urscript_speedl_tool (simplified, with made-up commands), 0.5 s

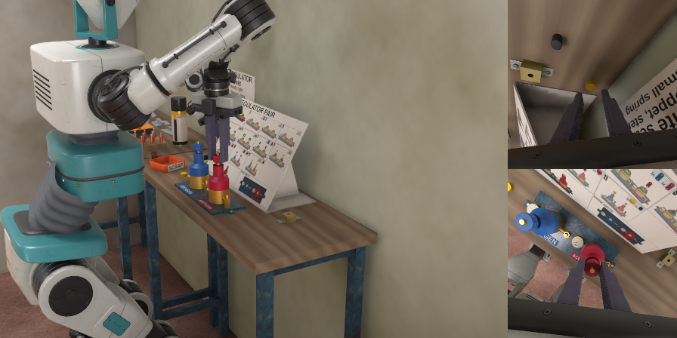R -95 494 1572, 0 100 0, 84 0 -54, 27. L -62 589 1940, 50 81 -30, 52 -1 86, 33. Base. Camera 629, 0 32 95, 100 0 0

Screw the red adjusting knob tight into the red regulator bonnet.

right: speedl(in_tool([0.000, 0.000, 0.001, 0.00, -0.01, 2.08]), a=5)
right: rq_move(213)
left: speedl(in_tool([0.000, 0.000, 0.000, 0.00, 0.00, 0.00]), a=5)
left: rq_move(189)
set_base([0.000, 0.000, 0.000])
